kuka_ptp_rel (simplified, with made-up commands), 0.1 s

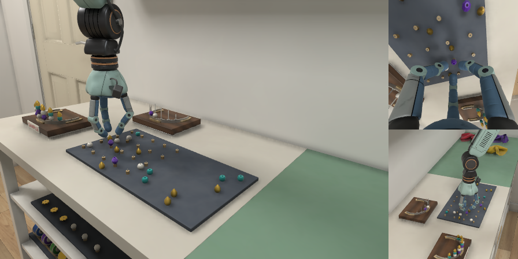R joints -19 33 113 -5 27 -108, 415 154 59, 1 1 -100, -66 75 0, 24, tips 0 -20 147, 17 10 147, -17 10 147. Torso joints 286. Base. Camera 57 -414 303, 72 60 -35, 65 -76 4

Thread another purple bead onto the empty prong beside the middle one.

PTP_REL {A1 0.02, A2 0.03, A3 0.04, A4 0.00, A5 -0.07, A6 -0.02}
GRIP(23.5)
